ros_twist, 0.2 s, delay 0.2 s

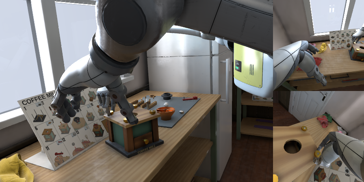R 638 -175 157, 0 -1 -100, 35 94 -2, 16, tips 15 27 134, 16 71 135, 7 49 68, -11 47 60. L 582 418 343, -9 -50 -86, -94 33 -10, 104, tips 9 10 133, 25 -112 135, 6 -113 135, -11 -113 131. Base. Camera 515 845 473, 0 -97 -23, -100 2 -8

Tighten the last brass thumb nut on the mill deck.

right_twist: {linear: {x: -0.001, y: 0.002, z: -0.001}, angular: {x: -0.02, y: 0.01, z: 2.18}}
right_gripper: {position: 0.020}
right_thumb: {thumb_x: 0.001, thumb_y: 0.006, thumb_z: 0.000}
right_index: {index_x: 0.000, index_y: 0.000, index_z: 0.000}
right_middle: {middle_x: 0.000, middle_y: -0.001, middle_z: 0.024}
right_ring: {ring_x: 0.000, ring_y: -0.013, ring_z: 0.027}
left_twist: {linear: {x: 0.001, y: 0.004, z: -0.002}, angular: {x: 0.00, y: 0.00, z: 0.00}}
left_gripper: {position: 0.104}
left_thumb: {thumb_x: 0.000, thumb_y: 0.000, thumb_z: 0.000}
left_index: {index_x: 0.000, index_y: 0.000, index_z: 0.000}
left_middle: {middle_x: 0.000, middle_y: 0.000, middle_z: 0.000}
left_ring: {ring_x: 0.000, ring_y: 0.000, ring_z: 0.000}
cmd_vel: {linear: {x: 0.000, y: 0.000}, angular: {z: 0.00}}
